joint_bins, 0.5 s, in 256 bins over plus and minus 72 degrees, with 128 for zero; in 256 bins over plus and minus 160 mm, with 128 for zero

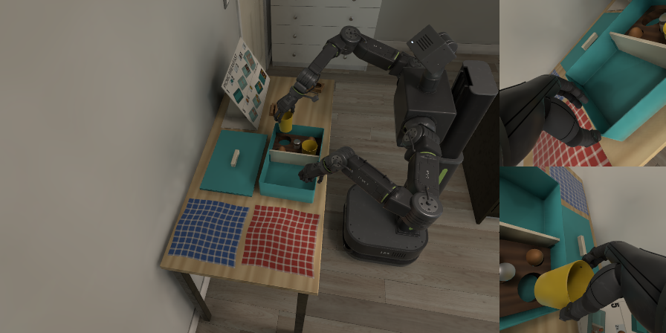R joints 111 16 -106 85 -95 52 -155, 592 36 176, 15 -15 -98, 69 72 -1, 63, tips 12 -2 105, 20 72 105, 5 75 105, -9 36 47, -19 35 42. L joints 34 90 -25 127 77 -65 32, 442 342 146, 0 0 -100, -99 14 0, 44, tips 13 -11 105, 20 -68 105, 6 -68 105, -9 -34 55, -18 -33 49. Torso joints 621. Base. Camera 436 1162 1229, 19 -61 -77, -98 -20 -7

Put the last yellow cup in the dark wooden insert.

122 127 124 129 119 123 134 154 128 128 128 128 128 128 128 128 128 128 128 128 128 128 128 128 128 128 128 128 128 128 140 128 128 128 128 128 128 128 128 128 128 128 128 128 128 128 128 128 128 128
